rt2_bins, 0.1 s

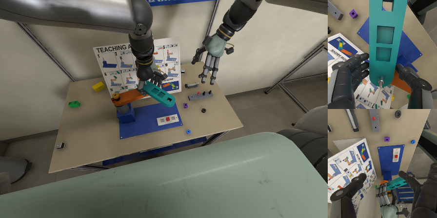R 514 -268 1114, 1 41 -91, -100 1 0, 75, tips 0 -47 145, 23 103 129, 0 46 147, -23 100 132. L 497 -32 1051, 0 -1 -100, -64 76 -1, 61, tips 0 40 145, 23 -39 147, 0 -39 147, -23 -39 147. Base. Camera 121 -17 1481, 49 -11 -86, -22 -98 0

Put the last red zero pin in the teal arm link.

0 128 128 128 128 128 128 101 128 128 128 128 128 128 128 128 128 128 128 128 128 128 128 128 128 128 123 128 127 128 128 129 128 128 128 128 128 128 128 128 128 128
